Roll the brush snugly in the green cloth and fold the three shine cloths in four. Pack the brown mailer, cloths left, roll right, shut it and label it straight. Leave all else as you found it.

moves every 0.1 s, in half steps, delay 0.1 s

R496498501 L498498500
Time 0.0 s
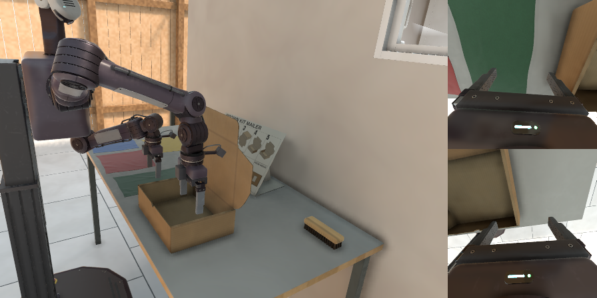C519 R484617457500600500548500412110e423517425 L434642559500600500548500412110e352619582

E509499
E532497
E564494
E597491
E623489
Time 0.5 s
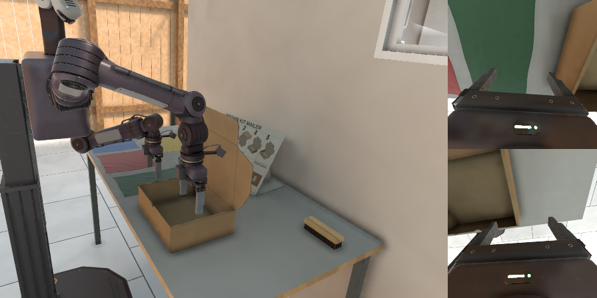C519 R484617457500600500548500412110e423517425 L434642559500600500548500412110e353619582

E637488
E637488
E624489
E599491
E564494
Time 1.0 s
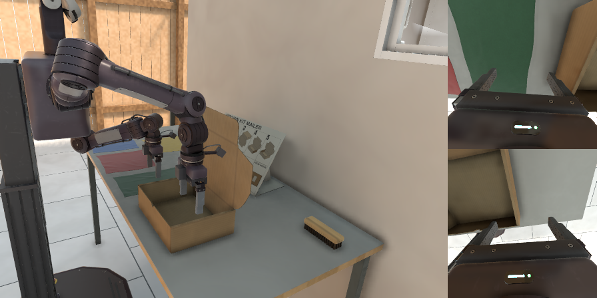C519 R484617457500600500548500412110e423517425 L434642559500600500548500412110e353619582

hold
hold
hold
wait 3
E501500
E512495
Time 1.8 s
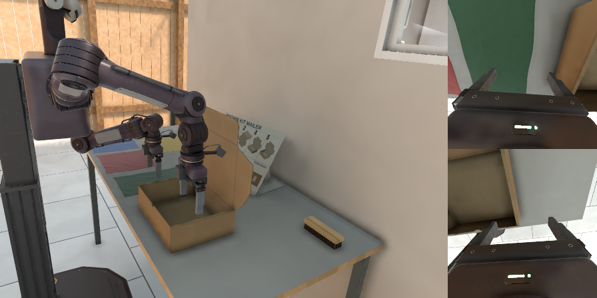C519 R484617457500600500548500412110e423517425 L434642559500600500548500412110e353619582

E537485
E570471
E601459
E621450
E626448
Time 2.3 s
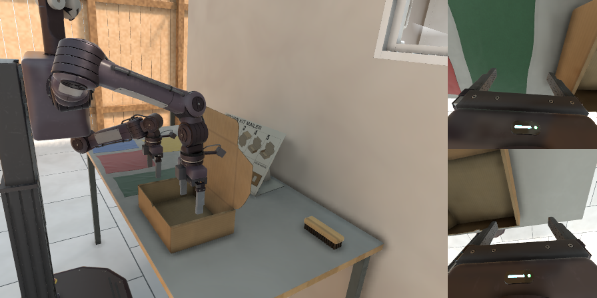C519 R484617457500600500548500412110e423517425 L434642559500600500548500412110e353619582

E616452
E590463
E555478
hold
hold
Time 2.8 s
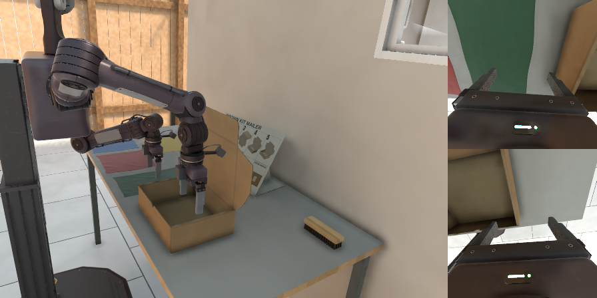C519 R484617457500600500548500412110e423517425 L434642559500600500548500412110e353619582

hold
hold
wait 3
R498490500e502496500 L496492501e502492498
R498478500e502484500 L496480501e502480498
R496464501e504470501 L498466502e502466500
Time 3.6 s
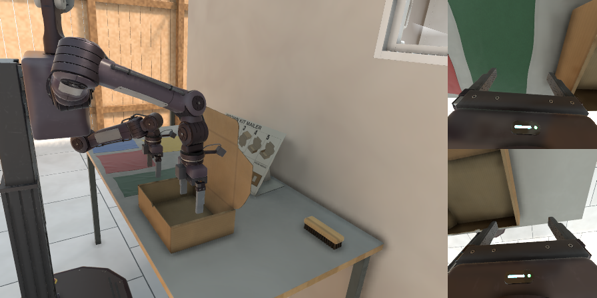C519 R484615457500600500548500412110e423515425 L434639560500600500548500412110e352617582

R496454501e502460500 L498456500e504458501
R496446499e500456502 L498448500e506456499
R496448499e500458502 L498448502e506458499
R496456501e502462500 L498454502e504460499
R498460502e504464501 L498460500e502460498
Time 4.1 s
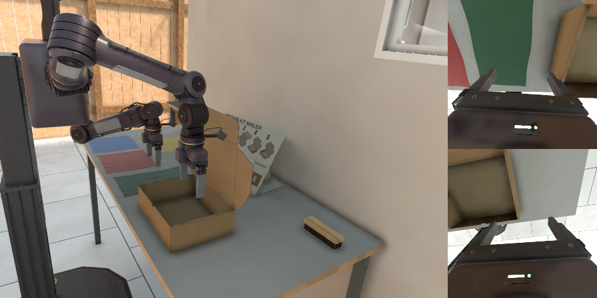C519 R484602457500600500548500412110e423503425 L434626560500600500548500412110e353606582

R498460502e504462501 L498462500e502460498
R496462499e504464501 L496464499e502460500
R496458499e502464500 L496460501e502460500
R496458501e504464501 L496460501e502460498
R496460501e504464501 L498460502e502460498
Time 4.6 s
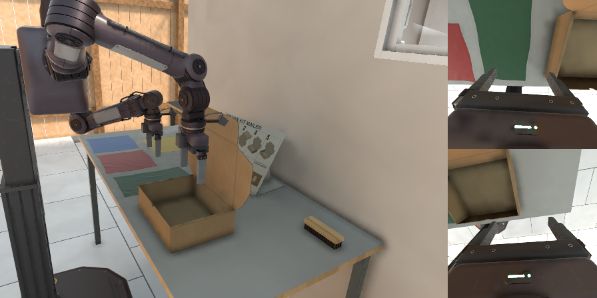C519 R484591457500600500548500412110e423492425 L434616560500600500548500412110e353595582

R496460501e504464501 L498460500e504460499
R498460500e504464501 L498460500e504460499
R498464500e506466501 L498466502e500460500
R496476501e508474499 L498478502e498466500
hold
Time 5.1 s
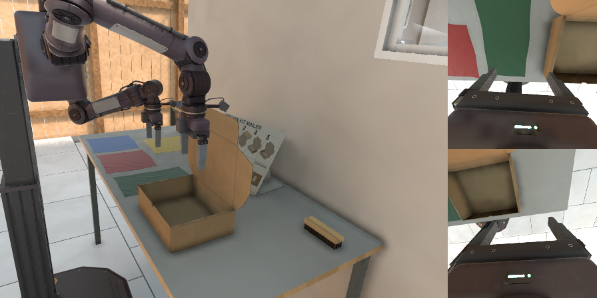C519 R484582457500600500548500412110e423482425 L434607559500600500548500412110e353584582

hold
hold
hold
hold
B499500500
B492500500
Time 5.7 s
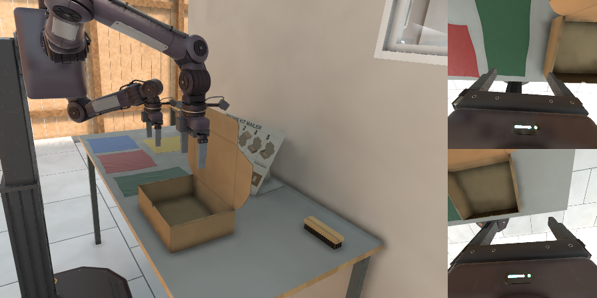C519 R484582457500600500548500412110e423482425 L434607559500600500548500412110e352584582

B480500500
B467500500
B456500500
B447500500
B441500500
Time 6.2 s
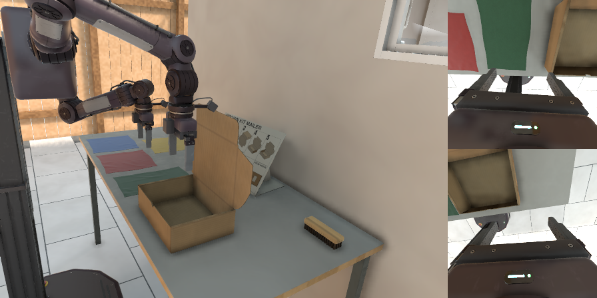C519 R470582450499600500548500412110e406481416 L420607552500600500548500412110e335584573

B438500500
B438500500
B441500500
B447500500
B455500500
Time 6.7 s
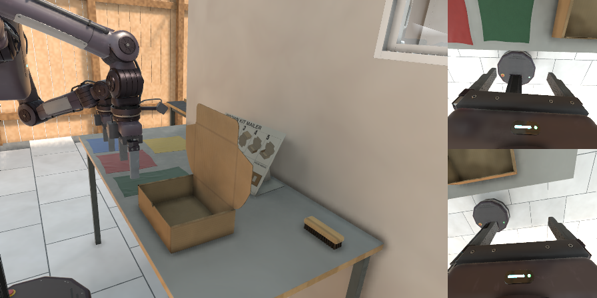C519 R440582433500600500548500412110e378482400 L390607535500600500548500412110e307584557

B465500500
B477500500
B490500500
hold
hold
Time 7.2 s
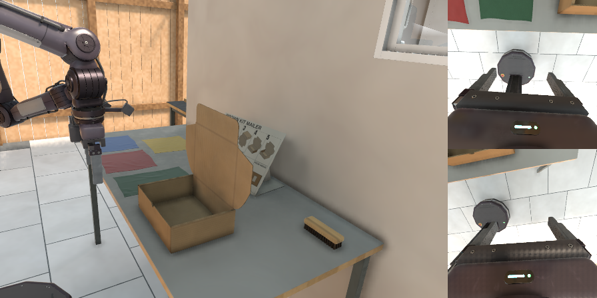C519 R427582426500600500548500412110e368482395 L378606529500600500548500412110e297584552

hold
hold
hold
hold
hold
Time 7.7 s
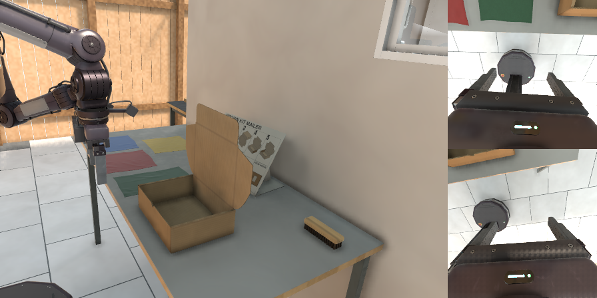C519 R428582427500600500548500412110e368482395 L379607529500600500548500412110e297584552

hold
hold
hold
E488502
E464507
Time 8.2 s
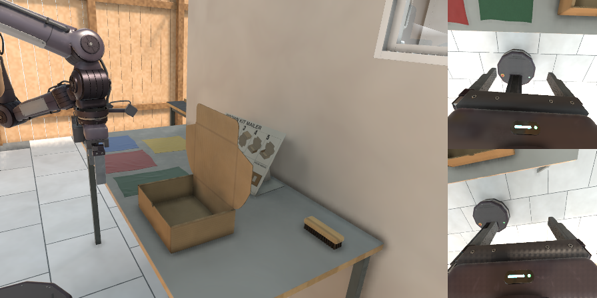C519 R428583427500600500548500412110e368482395 L379607529500600500548500412110e297584552

E432514
E401521
E375526
E358529
E353530
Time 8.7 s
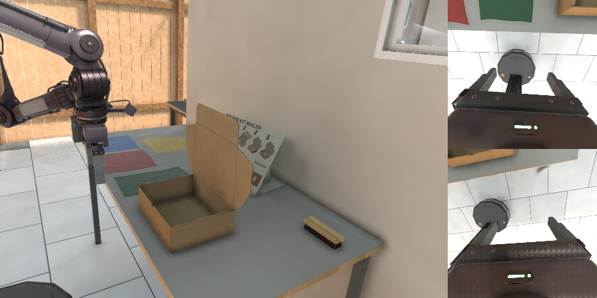C519 R428582427500600500548500412110e368482395 L379607529500600500548500412110e297584552

E361529
E379525
E407519
E442512
hold
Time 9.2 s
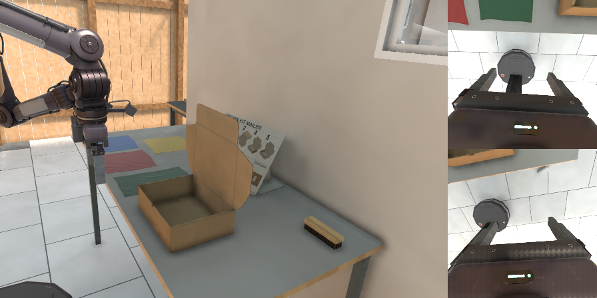C519 R428582427500600500548500412110e368482395 L379607529500600500548500412110e297584552

hold
hold
hold
hold
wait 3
Le499500486
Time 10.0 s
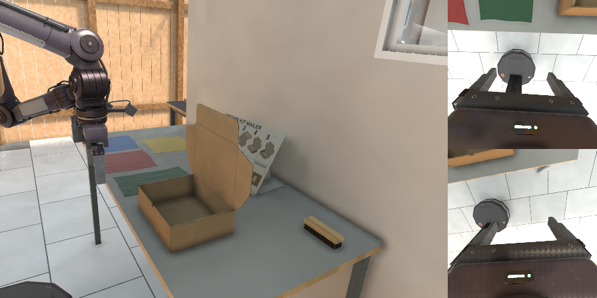C519 R428582427500600500548500412110e368482395 L379607529500600500548500412110e297584552

Le496500477
L496500511
L493500533
L493500551
L494502561
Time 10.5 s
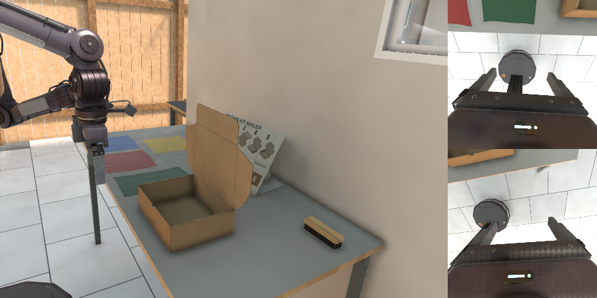C519 R428582427500600500548500412110e368482395 L378607535500600500548500412110e295584550

L493502567
L493502571
L495502559
L497500530
hold
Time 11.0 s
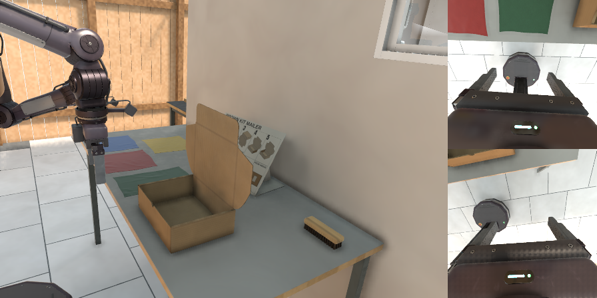C519 R428582427500600500548500412110e368482395 L378608551500600500548500412110e293585552

hold
hold
hold
hold
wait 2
L493498501
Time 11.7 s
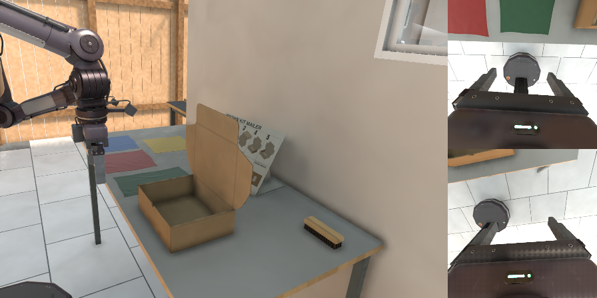C519 R428582427500600500548500412110e368482395 L378608550500600500548500412110e293585552

hold
hold
hold
L499500522503500495500
L503504545506500489500e489502503
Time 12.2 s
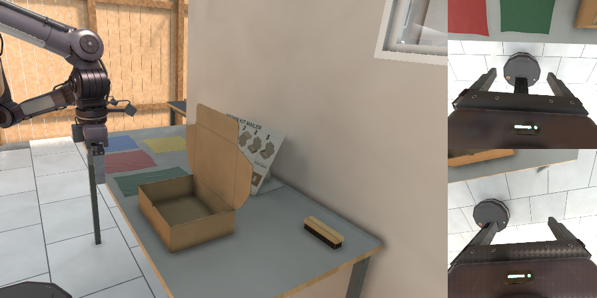C519 R428582427500600500548500412110e368482395 L377608552501600501548500412110e292585553

L504506559507500488500
L503508565508500486500
L504508573509500484500
L505508578508500482500
L506508581510500482500
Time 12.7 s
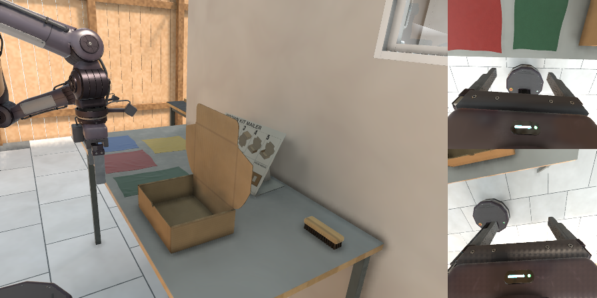C519 R428582427500600500548500412110e368482395 L379610571515599508548500412110e286586556

L505508583511500481500
L505508583511500481500
L505508578510500482500
L504506573509500484500
L504506568509500484500
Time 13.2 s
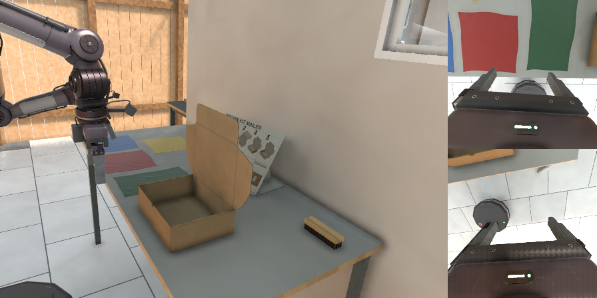C519 R428582427500600500548500412110e368482395 L381612593531594516548500412110e281586558

L504506559508500486500
L501504548506500489500
L500500530504500493500
hold
hold
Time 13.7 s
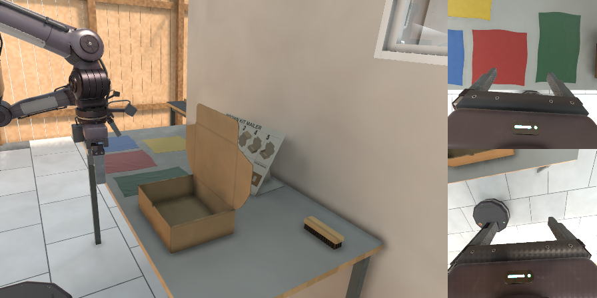C519 R428582427500600500548500412110e368482395 L383613603539590520548500412110e280586558

hold
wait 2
R496500503
R499504506501500498500
R501510510502498496500e507520495
R503518515502496496500e509530491
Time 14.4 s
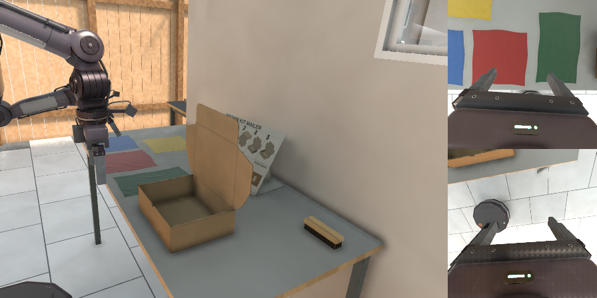C519 R429584428501600501549500413110e368484394 L382613603538590521548500412110e280586558

R507524520503496495500e512542491
R508530527504496493500e512548491
R511534534505496491500e512554491
R512538541506494489500e514564492
R513540548506494489500e516572495
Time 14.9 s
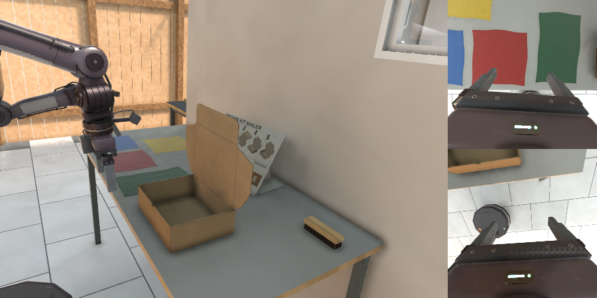C519 R432593436507600505552500415110e371497391 L383613603538590521548500412110e280586558

R512542552506496489500e514580496
R511542559507496488500
R513540564508496486500
R510540569508498486500
R509538576508498486500
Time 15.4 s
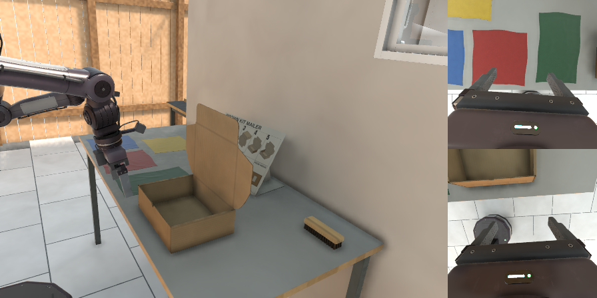C519 R437605453518598512555500417110e374520392 L383613603538590521548500412110e280586558

R506536581507498488500e506600531
R504530584507500488500e502602538
R501526585508502489500e497598544
R498522583506502489500e494594549
R496516582506504489500e493588555
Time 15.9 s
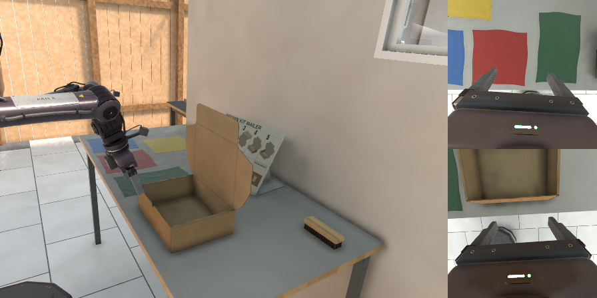C519 R438614475528594518555499417110e374547403 L382613603538590521548500412110e280586558

R492512580506504489500e491580559
R491506579505504491500e486574563
R488502576504504493500e486566567
R484500571503504495500e484560567
R483498564504504497500e483552564
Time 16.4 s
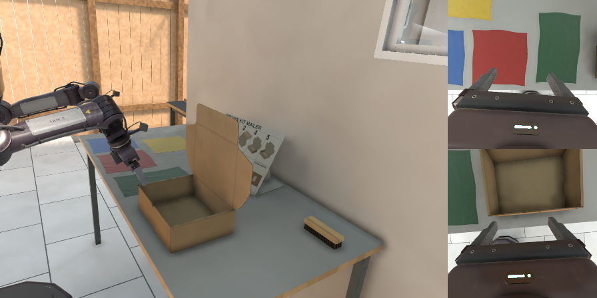C519 R436616497536591520552499414110e370566420 L382613603538590521548500412110e280586558

R483496559504504497500e484544562
R485494553502504496500e483536559
R484492546e485530553
R485490540501502498500e487522548
R486492533e490518540
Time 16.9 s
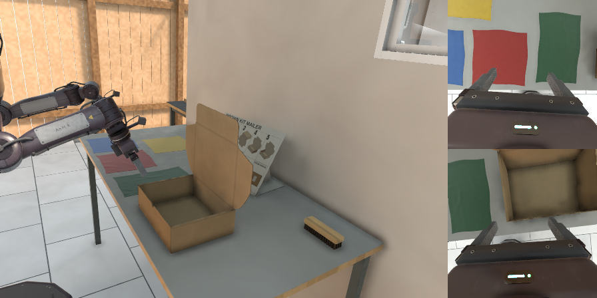C519 R432615511538590521549500413110e365576435 L382613603538590521548500412110e280586558

R488494526500502500500e492512532
R490494518e494508524
R492494510e499504515
R495496504e501502507
Re504500502
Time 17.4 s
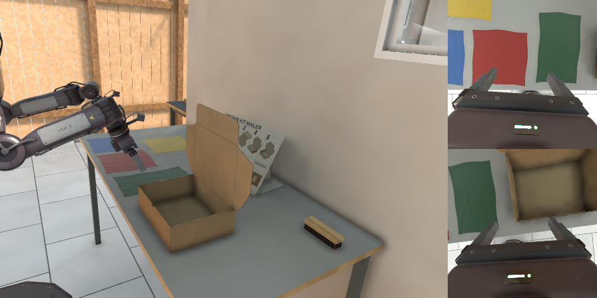C519 R431614515538590521548500412110e364578441 L382613603538590521548500412110e280586558

hold
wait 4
R496498498
R495496497
R496496500
R497498501
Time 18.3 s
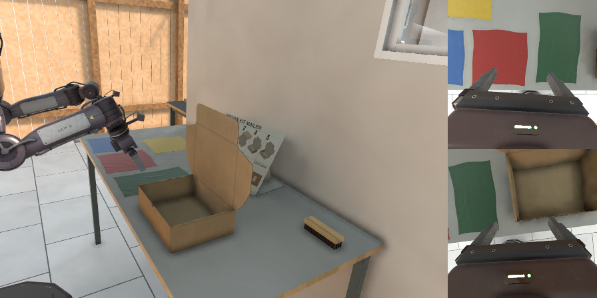C519 R430614515538590521548500412110e363578441 L382613603538590521548500412110e280586558

hold
hold
B500502500
B500505500
B500509500
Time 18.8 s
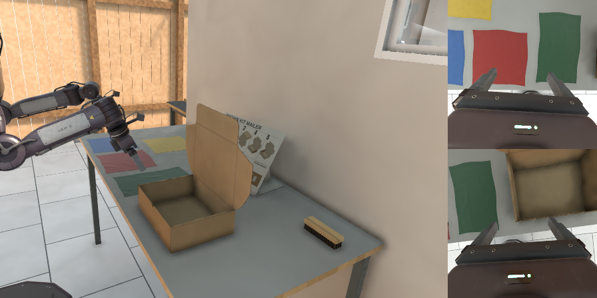C519 R430614516538590521548500412110e363578442 L382613603538590521548500412110e279586559

B500513500
B500516500
B500519500
B500522500
B500526500
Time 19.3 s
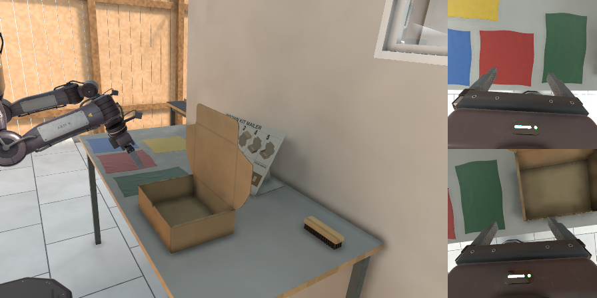C519 R426614524538590521548500412110e359578450 L378613612538590521548500412110e275586567

B500529500
B500532500
B500535500
B500538499
B500540499
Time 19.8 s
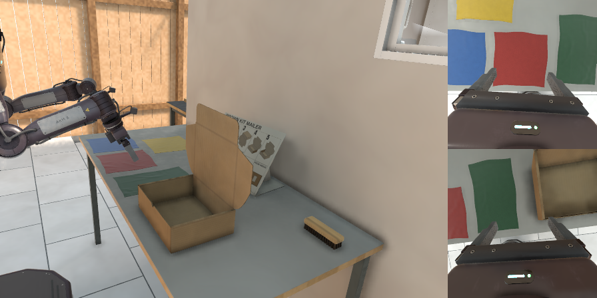C519 R417614540538590521548500412110e350578466 L369613628538590521548500412110e266586583

B500543500
B500546500
B500549500
B500551500
B500554500
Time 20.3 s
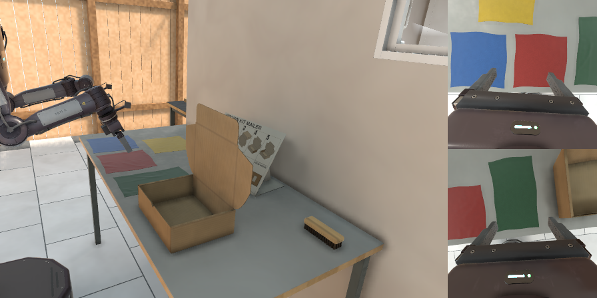C519 R404614562538590521548500412110e337578488 L357613651538590521548500412110e254586606

B500556500
B500558500
B500559500
B500561499
B500563499
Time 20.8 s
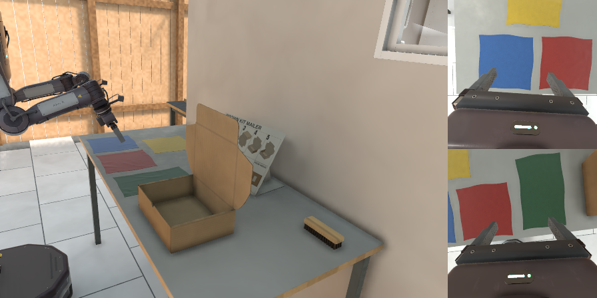C519 R389614591538590521548500412110e322578517 L341613679539590520547500412110e238586635

B500565500
B500566500
B500567500
B500568500
B500568500
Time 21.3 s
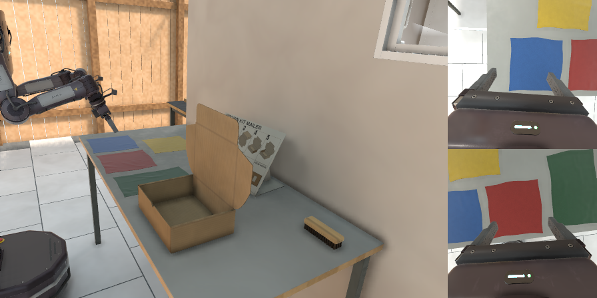C519 R371614623538590521548500412110e304578549 L324613711539590520547500412110e221586667

B500569499
B500570499
B500571500
B500571500
B500570500
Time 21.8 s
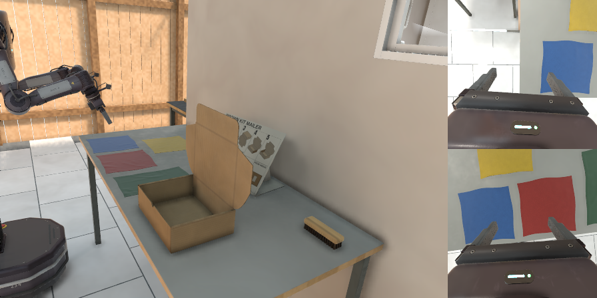C519 R353614657538590520548500412110e285578583 L305613745539590520547500412110e202586701

B500570500
B500570500
B500570499
B500569499
B500568500
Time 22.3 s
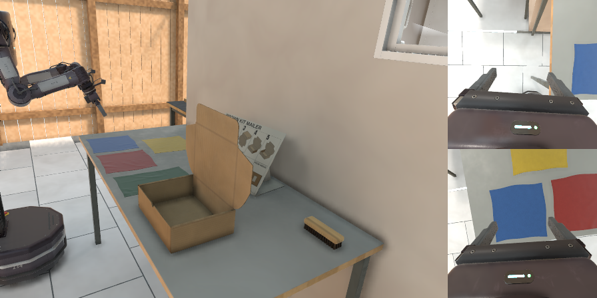C519 R334614691538590520548500412110e267578617 L287613779539590520547500412110e184586735

B500567500
B500566500
B500564499
B500562500
B500561500
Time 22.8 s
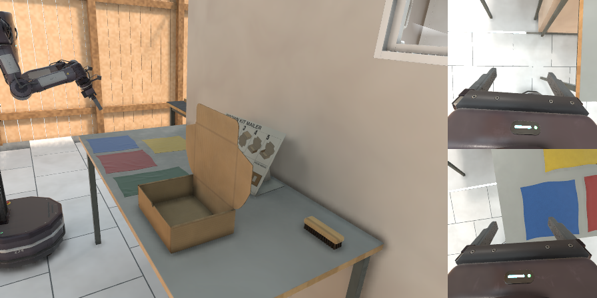C519 R317613723538590520548500412110e250578649 L270613811539590520547500412110e167586767

B500560500
B500557499
B500555500
B500553500
B500551500
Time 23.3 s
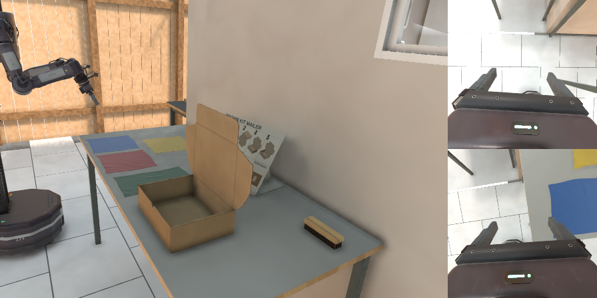C519 R304613748538590520548500412110e238578671 L256613836539590520547499412110e155586789

B500549499
B500546500
B500543500
B500540500
B500537499
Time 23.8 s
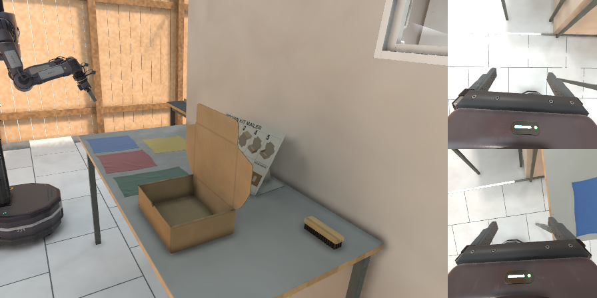C519 R290613772538590520547500412110e223578698 L243613861539590520547499412110e140586817

B500534500
B500532500
B500528500
B500525500
B500522500
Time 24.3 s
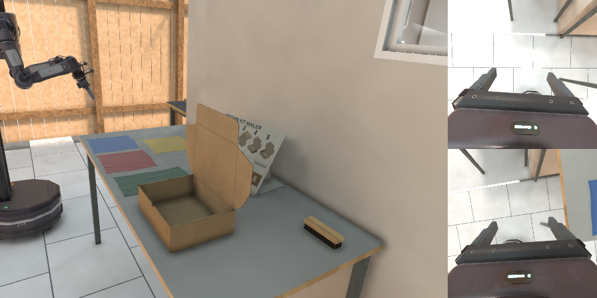C519 R282613787538590520547500412110e215578713 L235613876539590520547499412110e133586831

B500518500
B500515500
B500512500
B500508499
B500504500
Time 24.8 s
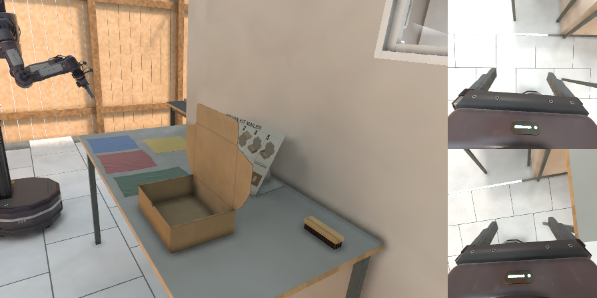C519 R279613794538590520547500412110e211578720 L232613882539590520547499412110e129586838

B501503500
B506506500
B514514500
B523522500
B531530501
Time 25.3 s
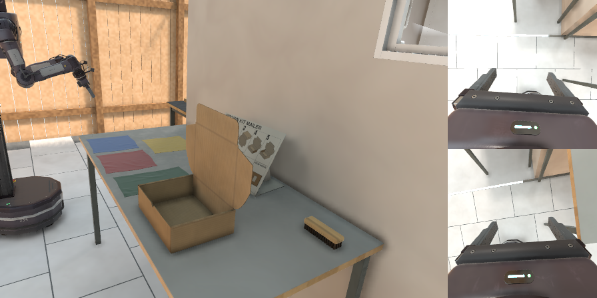C519 R281613800538590521547500412110e214578728 L234613888539590521547500412110e132586846

B537537501
B541542501
B544544500
B545545500
B544544501
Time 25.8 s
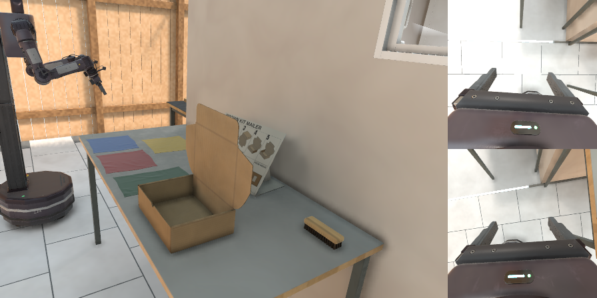C519 R290614833538590520548500412110e223578759 L243613921539590520547500412110e140586877

B541541501
B538537501
B533533500
B526526500
B518518500
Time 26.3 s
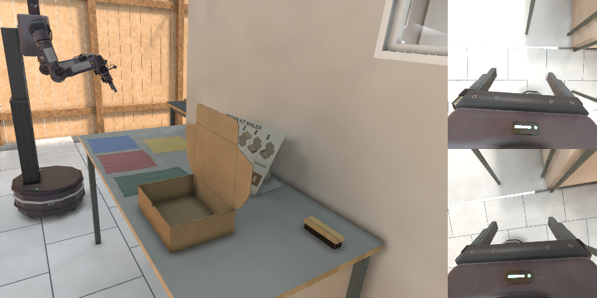C519 R299614860538590520548499412110e231578785 L251614948539590520547499412110e148586903

B509509500
B503502500
B503499500
B508499500
L503502504 B514500500
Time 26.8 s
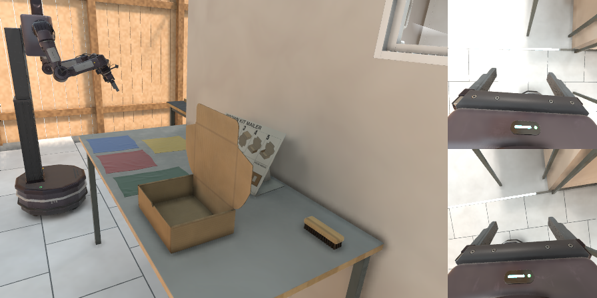C519 R300613862538590521548500412110e233578789 L252613950539590521547500412110e150586907

B519501500
B523501501
B526501501
B530500500
B533500499
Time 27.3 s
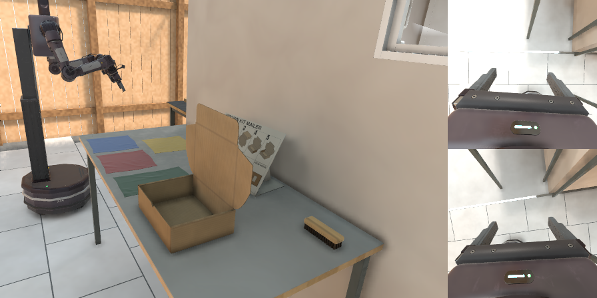C519 R312613870538590520548500412110e245578796 L264613958539590520547500412110e162586914

B537500500
B540500501
B543500501
B546500500
B548500500
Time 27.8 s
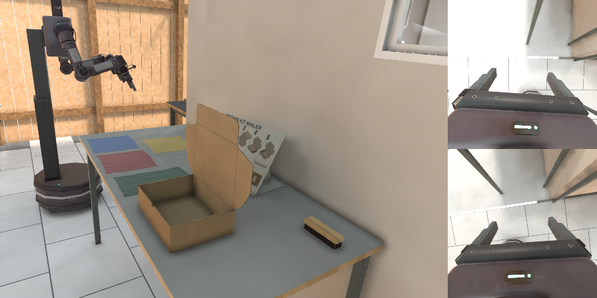C519 R332614881538590521548500412110e265578807 L284613969539590520547500412110e182586925

B550500500
B551500500
B553500500
B554500500
B554500500
